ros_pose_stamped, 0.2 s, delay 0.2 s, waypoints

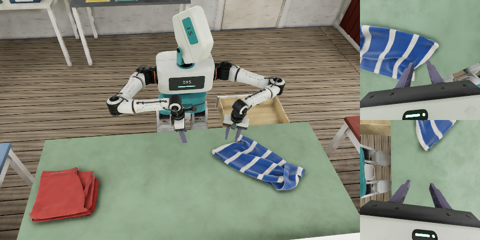R 388 -39 962, 2 19 -98, 99 -12 -1, 67. L 399 232 916, 0 -1 -100, -34 -94 1, 45. Base. Camera 1282 -177 2125, -65 8 -75, 11 99 1
right_pose: {position: {x: 0.3885, y: -0.0390, z: 0.9618}, orientation: {x: -0.744, y: -0.661, z: -0.071, w: 0.068}}
right_gripper: {position: 0.0668}
left_pose: {position: {x: 0.3995, y: 0.2324, z: 0.9161}, orientation: {x: 0.985, y: -0.173, z: 0.001, w: 0.005}}
left_gripper: {position: 0.0448}
base: {forward: 0.0000, left: 0.0000, turn_left: 0.000}

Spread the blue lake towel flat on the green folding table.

right_pose: {position: {x: 0.3930, y: 0.0217, z: 0.9482}, orientation: {x: -0.742, y: -0.662, z: -0.073, w: 0.068}}
right_gripper: {position: 0.0598}
left_pose: {position: {x: 0.3931, y: 0.2923, z: 0.9339}, orientation: {x: 0.965, y: -0.262, z: -0.002, w: 0.002}}
base: {forward: -0.0001, left: 0.0000, turn_left: 0.000}
